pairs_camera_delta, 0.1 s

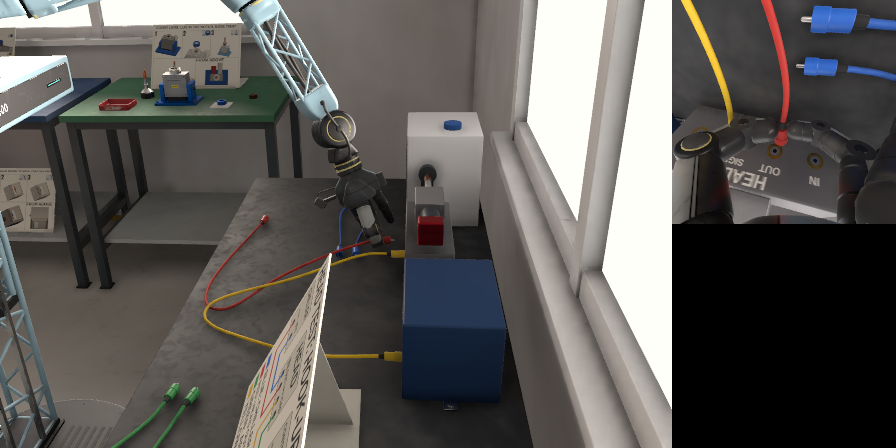R 101 42 1521, 39 90 21, 8 -26 96, 7, tips 0 -18 156, 30 126 155, 0 12 158, -30 126 155. Camera 749, -4 -90 -43

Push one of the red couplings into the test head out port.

position x=+2 y=+2 z=-2 rotation rx=-0.6 ry=+0.6 rz=-0.1 grip=-7 thumb thumb_x=+0 thumb_y=+18 thumb_z=-11 index index_x=+0 index_y=+0 index_z=+0 middle middle_x=+0 middle_y=-28 middle_z=-20
